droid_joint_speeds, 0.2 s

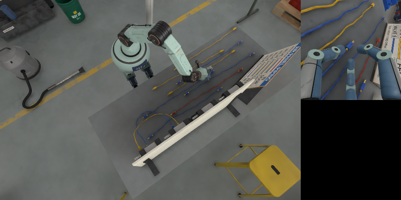R joints -18 39 99 -102 -50 104, 460 365 896, -3 81 -59, 86 32 39, 29, tips 0 -23 147, 20 12 147, -19 11 146. Torso joints 243. Base. Camera 844 -285 2083, -35 13 -93, 54 84 -8

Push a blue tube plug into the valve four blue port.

[-0.17, 0.20, -0.18, 0.12, 0.12, 0.01, 0.79, 0.000, 0.000, 0.000, 0.000, 0.000, 0.000, 0.000, 0.000, 0.000, 0.000, 0.000, 0.000, 0.00]
